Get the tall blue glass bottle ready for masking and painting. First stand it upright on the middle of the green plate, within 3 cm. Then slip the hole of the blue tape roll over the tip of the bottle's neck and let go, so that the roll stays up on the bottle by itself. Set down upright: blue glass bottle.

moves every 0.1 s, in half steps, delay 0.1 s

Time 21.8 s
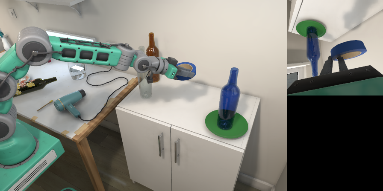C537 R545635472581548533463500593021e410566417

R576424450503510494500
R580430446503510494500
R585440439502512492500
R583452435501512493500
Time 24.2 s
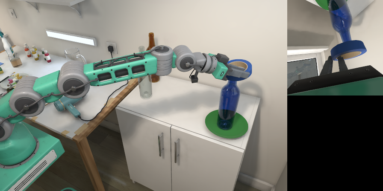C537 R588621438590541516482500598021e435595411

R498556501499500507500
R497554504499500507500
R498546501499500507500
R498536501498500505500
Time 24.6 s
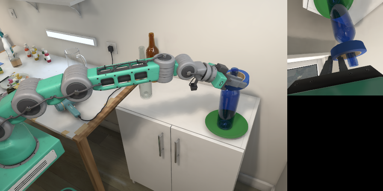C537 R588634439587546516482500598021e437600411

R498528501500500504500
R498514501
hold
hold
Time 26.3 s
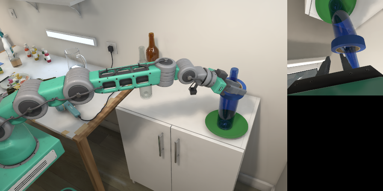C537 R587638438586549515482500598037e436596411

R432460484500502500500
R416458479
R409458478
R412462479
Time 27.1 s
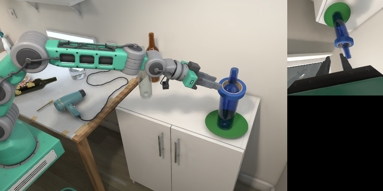C537 R557623430586548514484500599037e409562406

R468490492500500500540
R482496496500500500540
R493500499498500501539
hold
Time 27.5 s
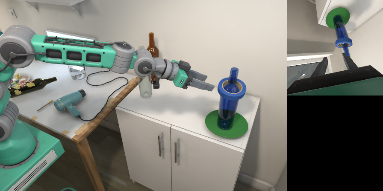C537 R551621429586548514484500599065e405559405

hold
hold
hold
hold
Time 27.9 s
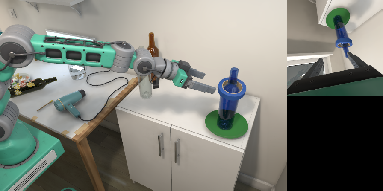C537 R551621429586549514484500599091e405559405

hold
hold
hold
hold
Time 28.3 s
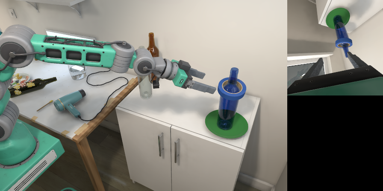C537 R551621429586549514484500599091e405559405

hold
hold
hold
hold
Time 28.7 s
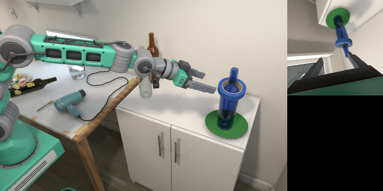C537 R551621429586549514484500599091e405559405

done
